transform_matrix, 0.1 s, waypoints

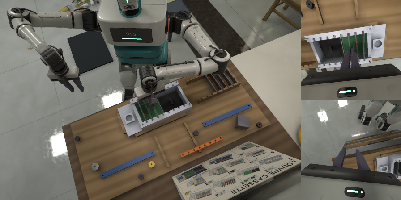R 391 -269 151, 0 0 -100, -13 99 0, 40. L 426 118 109, 0 0 -100, 49 -87 0, 4. Base. Camera 843 216 1006, -43 -11 -89, -10 99 -7
right matrix: -0.992 -0.129 -0.001 0.391 -0.129 0.992 -0.003 -0.269 0.002 -0.002 -1.000 0.151; gripper: 0.040
left matrix: 0.874 0.486 -0.002 0.426 0.486 -0.874 0.004 0.118 0.000 -0.004 -1.000 0.109; gripper: 0.004
base: 0.000 0.000 0.000

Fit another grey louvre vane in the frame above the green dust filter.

right matrix: -0.990 -0.139 0.004 0.391 -0.139 0.990 -0.003 -0.269 -0.003 -0.004 -1.000 0.151
left matrix: 0.871 0.491 -0.001 0.426 0.491 -0.871 0.001 0.119 0.000 -0.001 -1.000 0.090; gripper: 0.000
